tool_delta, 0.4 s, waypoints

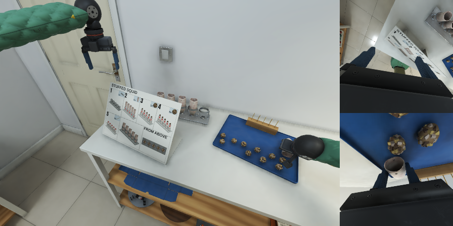R 582 606 451, 35 79 51, -82 0 57, 45. L -299 263 659, 0 100 0, 100 0 0, 110. Base. Camera 638, 0 63 78, 100 0 0

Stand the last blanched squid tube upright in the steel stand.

R477501470500500500490 L500500500500500500500 B500500500
